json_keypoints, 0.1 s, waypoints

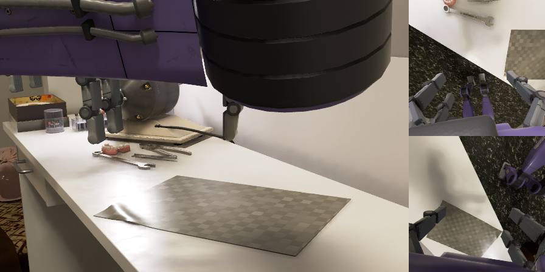R 319 -381 895, 0 0 -100, -9 100 0, 128. L 553 -107 914, 0 0 -100, 0 -100 0, 128. Camera -235 -610 1025, 93 31 -21, 31 -95 -4
{"right": {"points": [319.4, -381.3, 1015.1, 326.2, -454.9, 895.0, 312.2, -307.6, 895.1]}, "left": {"points": [553.0, -107.4, 1034.3, 552.9, -181.4, 914.2, 552.7, -33.4, 914.4]}}

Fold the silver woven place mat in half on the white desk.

{"right": {"points": [341.8, -400.6, 1014.1, 362.6, -450.3, 894.0, 320.6, -350.9, 894.1]}, "left": {"points": [553.1, -107.4, 1034.6, 553.1, -181.4, 914.6, 552.9, -33.4, 914.6]}}
